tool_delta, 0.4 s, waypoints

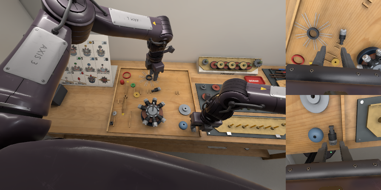R 258 589 186, 0 100 0, 100 0 -8, 31. L 58 527 457, 0 100 0, 37 0 -93, 37. Base. Head 13 58. Camera 649, 0 85 53, 100 0 0

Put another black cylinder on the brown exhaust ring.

R505486501469500499500 L401432531 B500500500
